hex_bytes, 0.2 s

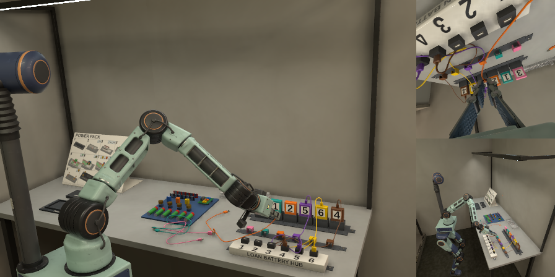R 201 673 1392, 49 60 64, -79 -2 62, 9. Base. Camera 1644, -2 26 97, 100 6 0

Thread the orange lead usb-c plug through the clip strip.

8FD69695081384080DFFF800800800
